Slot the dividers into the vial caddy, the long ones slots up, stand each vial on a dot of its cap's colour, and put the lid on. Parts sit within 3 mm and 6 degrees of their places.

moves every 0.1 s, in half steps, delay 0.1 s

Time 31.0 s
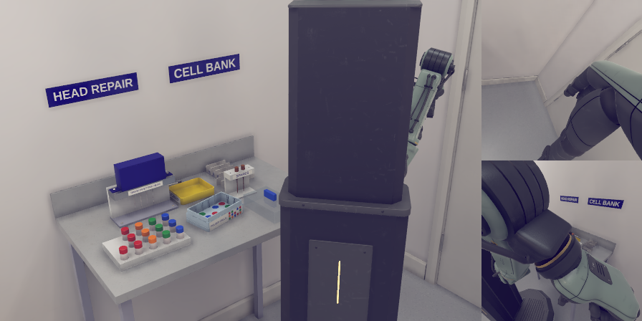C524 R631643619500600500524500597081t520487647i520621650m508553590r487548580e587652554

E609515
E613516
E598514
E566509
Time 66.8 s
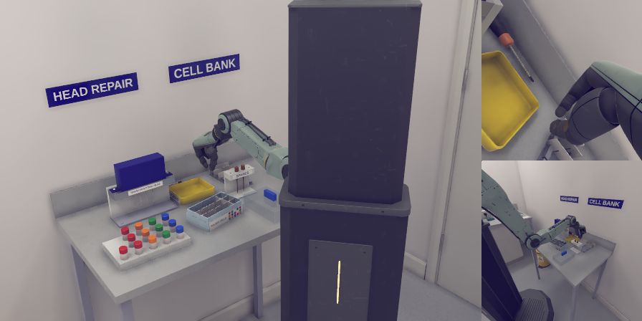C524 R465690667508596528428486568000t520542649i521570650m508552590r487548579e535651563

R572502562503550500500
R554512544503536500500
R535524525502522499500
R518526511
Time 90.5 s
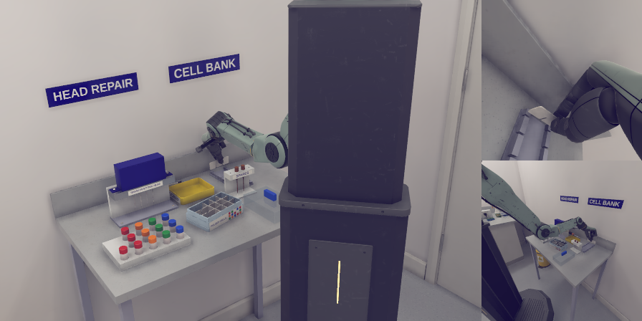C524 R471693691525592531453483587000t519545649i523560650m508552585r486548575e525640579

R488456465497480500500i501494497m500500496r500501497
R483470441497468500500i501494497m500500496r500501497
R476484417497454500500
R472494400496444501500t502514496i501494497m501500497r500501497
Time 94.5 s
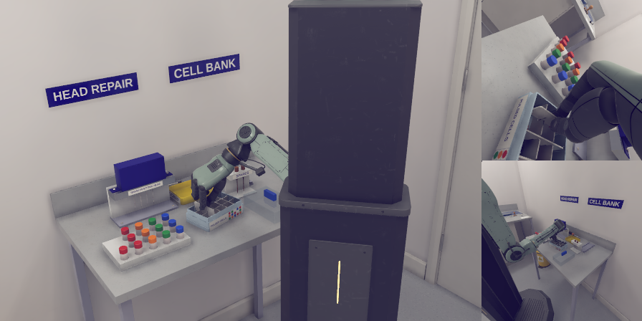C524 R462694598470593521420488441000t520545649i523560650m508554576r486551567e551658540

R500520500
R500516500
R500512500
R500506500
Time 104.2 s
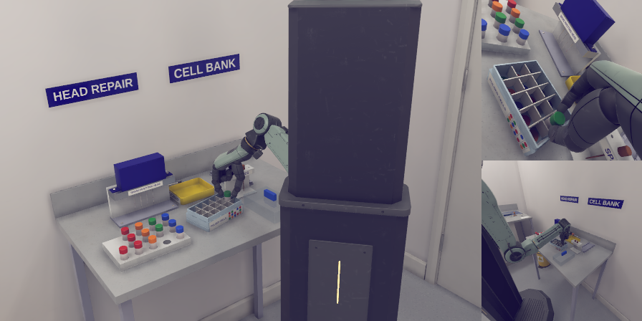C524 R481693618496600500402496521015t519532648i520579650m508554576r486551568e553658543

Rt500495500m499500510r500498508
hold
Ri500501500r500500503
R500496500m500500502
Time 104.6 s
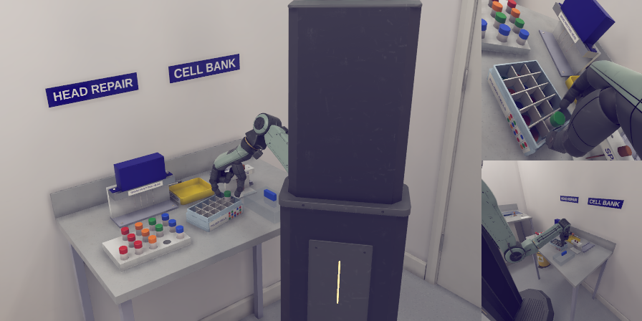C524 R481693618496600500402496521028t519523648i519589649m508552587r486548578e553658543

R500486500r500500501
R500474500
R499466498
R488472489
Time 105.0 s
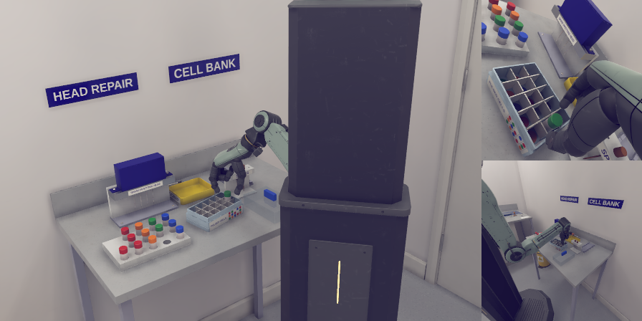C524 R481690618496600500402496521028t519523648i520589650m508552589r486548579e552658543

R471486475
R449498457499502498500
R427500437
R413500424502502499500
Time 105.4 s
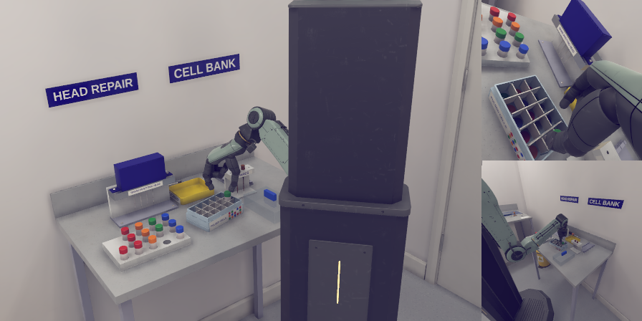C524 R475686612496600499403497522028t519523648i520589650m508552589r486548579e551658542

R408500418502502499500
R405500418500502500500
R405500418500502500500
R405500418499502498500
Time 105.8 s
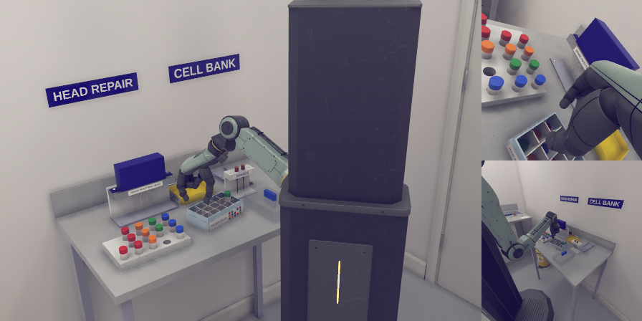C524 R455686595498600500403498524028t519523648i520589650m508552589r486548579e548658540

R404500416499502498500
R407498420500502500500
R413498424498502501500
R431504438498502501500
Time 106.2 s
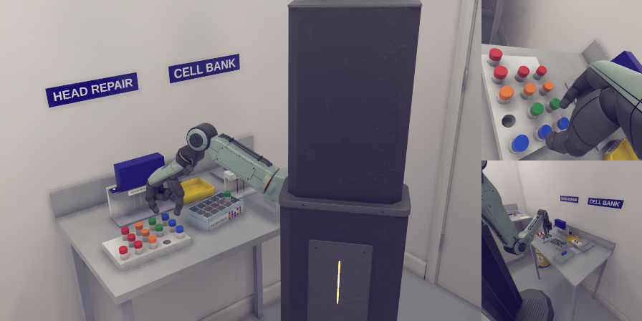C524 R434686577500600500403500525028t519523648i520589650m508552589r486548579e538656540

R452510457
R472516477
R489518491
R499514498
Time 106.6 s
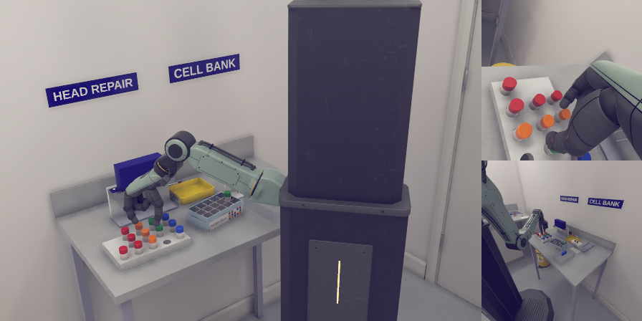C524 R422688566500600500403500526028t519523648i520589650m508552589r486548579e531655539

R501508502500500500500
R501502502
hold
hold
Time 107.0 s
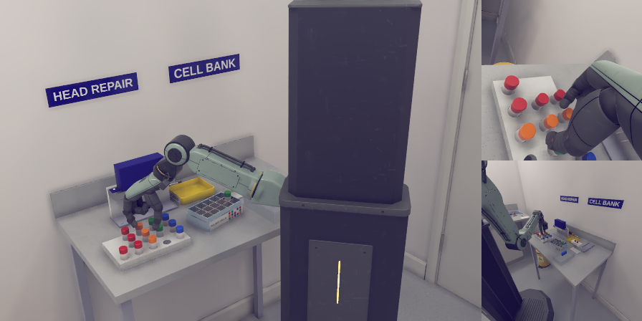C524 R422690566500600500403500526028t519523648i520589650m508552589r486548579e532655539

R500510500t500503500i500498500
R500520500t500506500i500494500
R500522500t500509500i500491500
R500520500t500510500i501489500
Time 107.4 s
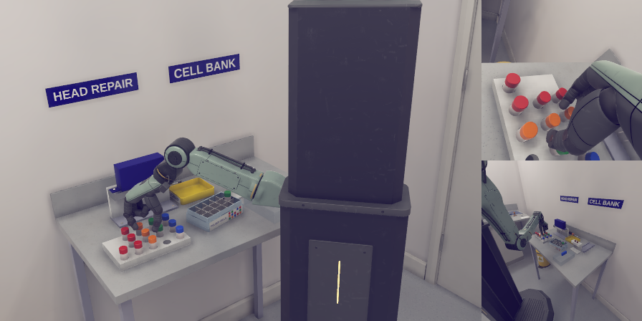C524 R422693566500600500403500526023t519527648i520586650m508552589r486548579e532655539

R500512500t500510500i501489500
Rt500499500i500499500
Rt501504499i501495499m500500498r500501498
Rt500500501i500498500m500500501r500500501
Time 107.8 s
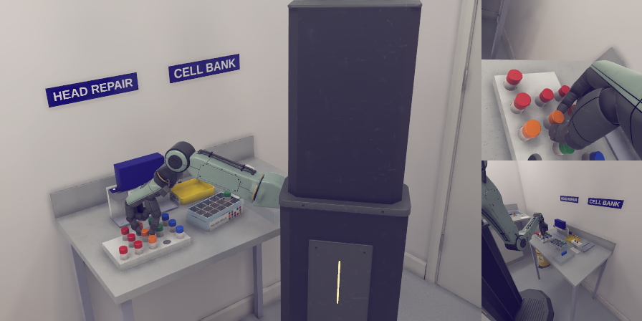C524 R422695566500600500403500526011t519535648i521577650m508552589r486548579e533655539

Rt500503500r500500501
R500498500t500499500i500501500
R500492500t500503499i500497499m500500498r500500498
R500480500t500502499i500498499m500499496r500500496
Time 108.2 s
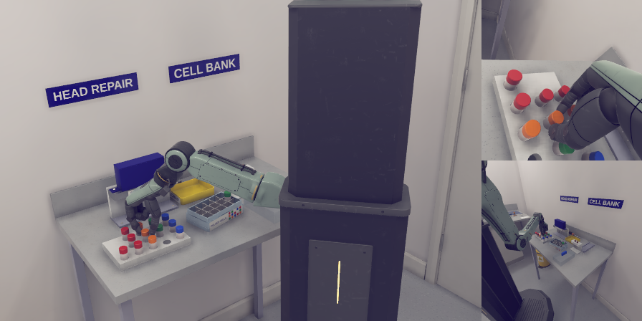C524 R422695566500600500403500526009t520536649i521576650m508552590r486548580e533655539

R500460500t500504499i500497499
R500442500500502500500m500500496r500500496
R504436502500504500500m500500496r500500497
R512440508500506500500t500504499i500497499r500501497
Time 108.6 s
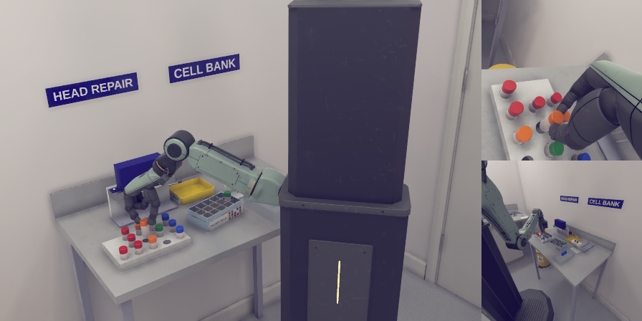C524 R422685566500600500404500527008t519536648i521575649m508552585r486548575e531655539

R530456522500518500500t501505499i501496499m500500497r500501497
R551478538499532498500t501506499i501494499m500500497r500501497
R574492552499546498500t501507499m500500496r500501497
R591498562502556499500i501492498r500501497
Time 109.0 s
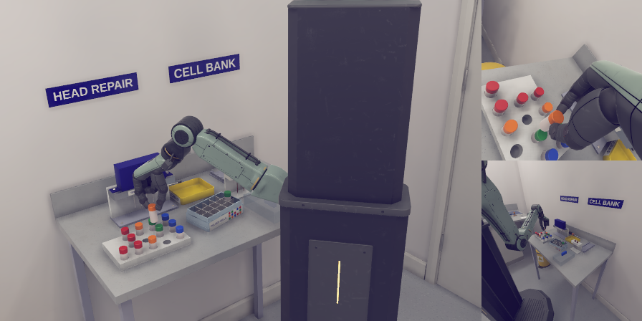C524 R430677573500600500410500544007t520537648i521574649m508552581r486550571e533655539

R599502568502560499500t500508498m500501497
R601502571502562499500t500509498i501491498r500501498
R600502572502562499500m500501498
R598502571500562497500t501509498m500501498r500501499
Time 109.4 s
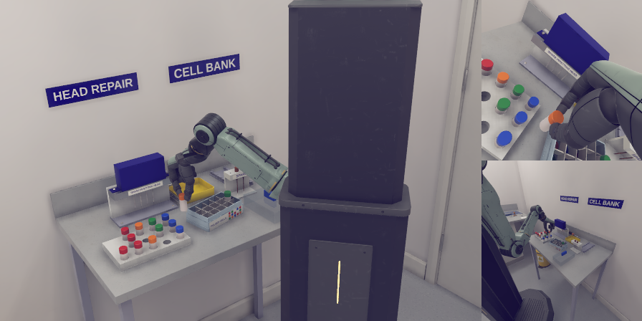C524 R452677588499600500439499579007t519538648i521574650m508553577r486551568e544658537

R600500570500562497500
R600500570500562497500
R596502568502560499500
R586502563502554496500
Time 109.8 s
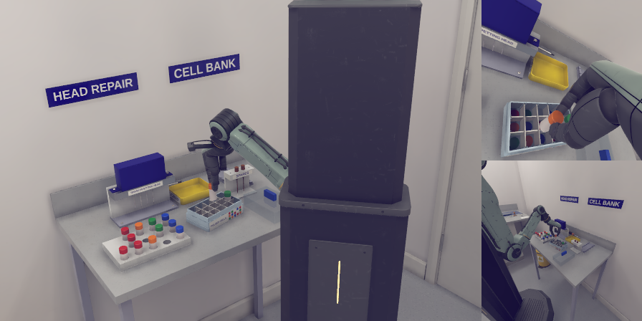C524 R474677603499600499481501598007t519538648i521574650m508554576r486552568e550658536

R567502547502542496500
R543502531500528497500
R522502516500514497500
R508502506
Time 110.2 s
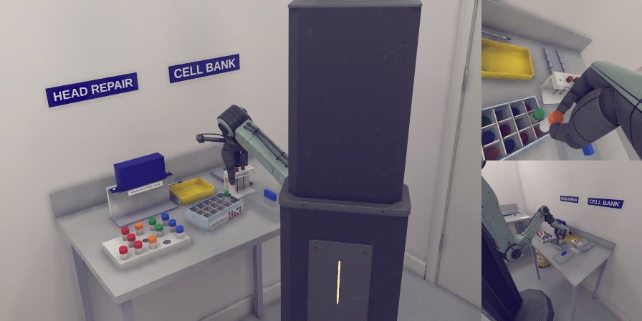C524 R486677612499600499509501600007t519538648i521574650m508554576r486552568e551658537

R501502502502502499500
R500500500
hold
hold
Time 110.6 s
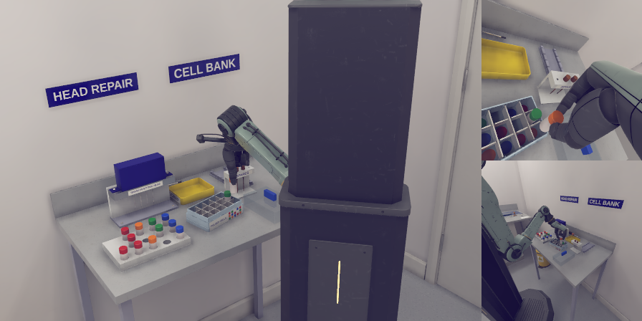C524 R487677612500600500511500599007t519538648i521574650m508554576r486552568e550658537

R503510497504498502500
R506522498507498505500
R506532498505500506500
R502540499
R500544500
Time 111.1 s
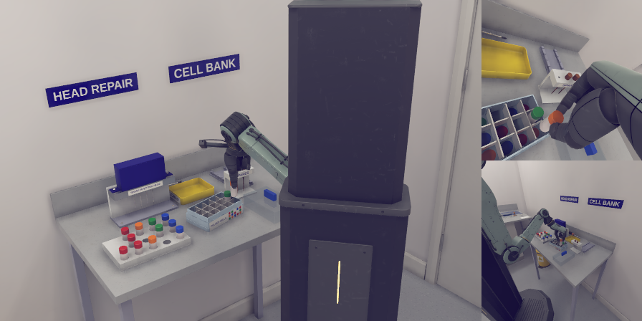C524 R488681612497600503510497599007t519538648i521574650m508554576r486552568e555659534

R500542500
R502534499
R502524499
R500516500
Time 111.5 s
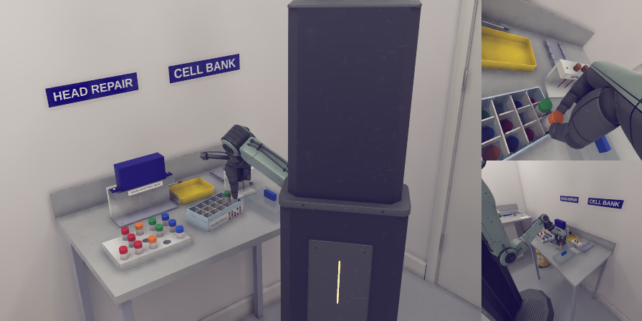C524 R488690612497600503510497599007t519538648i521574650m508554576r486552568e558659532

R498510501
hold
R500502500
hold
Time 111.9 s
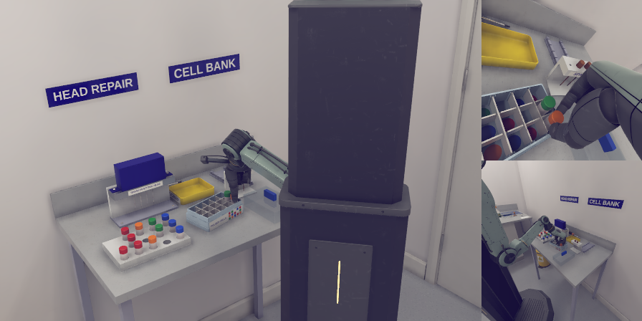C524 R487693612497600503510497599007t519538648i521574650m508554576r486552568e558659531

hold
R500502500500502500500t501504499i501495499
Rt499500500i500499500
R500502500499502498500t500499500i500501500
hold
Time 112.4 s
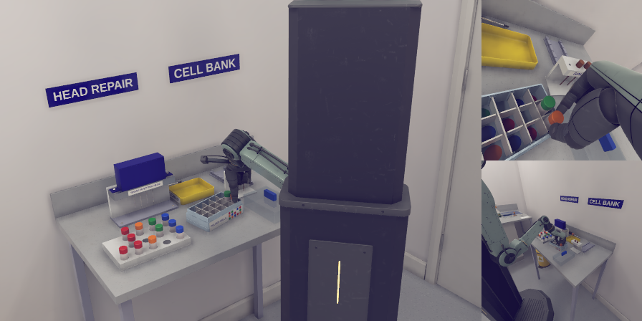C524 R488693612497600504511497599008t519537649i521575650m508554576r486552568e558659531

Rt501499500i500501500
Ri500501500
Rt500495500i499505500m500500501r500500501
Rt500492500i499509500m500500502r500498505
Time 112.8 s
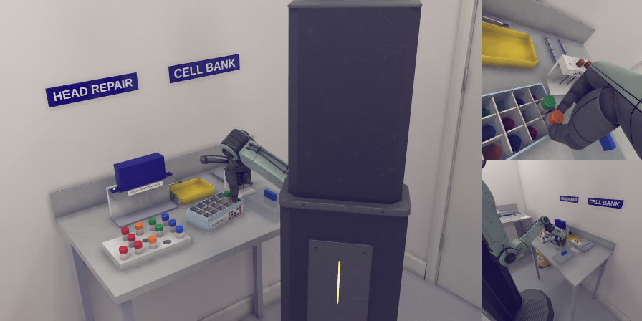C524 R488693612498600503511497599010t520535649i521576650m508554576r486552568e558659532

Rt500489500i499511500m500499509r500499506
Rm500500507r500499506
Rm500500507r500499506
Rm500500506r500499505
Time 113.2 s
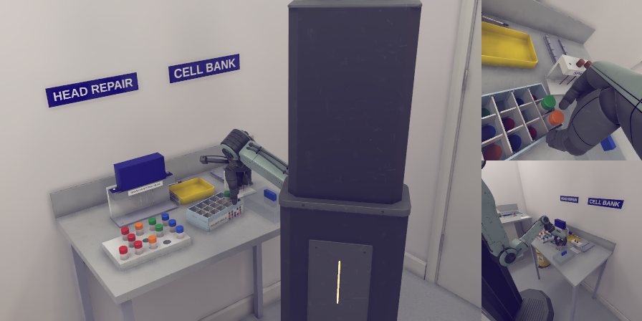C524 R488693612498600503512497599026t519525649i520587650m508553583r486550574e558659532

R500494500m500500503r500499504
R500486500m500500503
R500476500m500500502
R499468498
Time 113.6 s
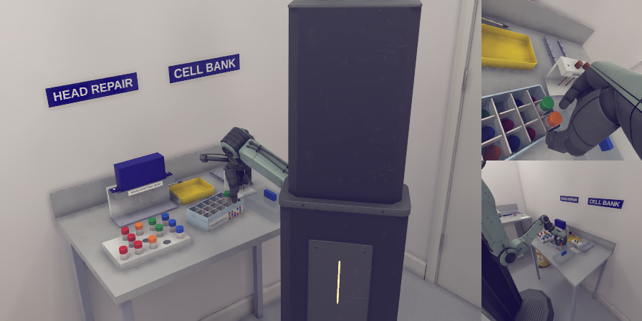C524 R488691612498600503512497599028t519524649i520588650m508553588r486549579e557659532

R486470493
R467484483
R444496472
R418500457r500500501
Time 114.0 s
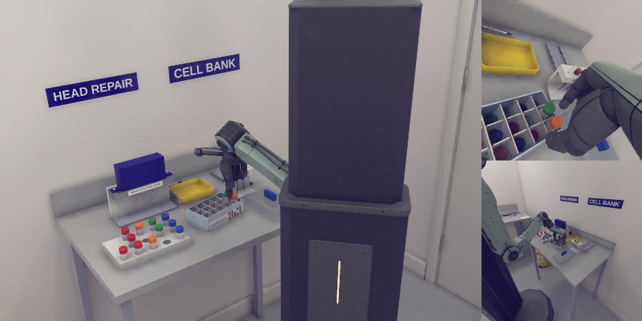C524 R483686610498600503512497599028t519524649i520588650m508553589r486549579e554659534

R400502446499498498500
R392500443
R389500442497500500500
R389500442
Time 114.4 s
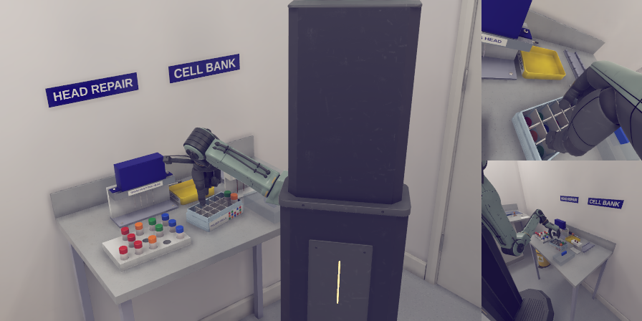C524 R460686598499600503511497599028t519524649i520588650m508553589r486549580e541657537

R389500442497498500500
R389500442
R389498442497498500500
R389498442
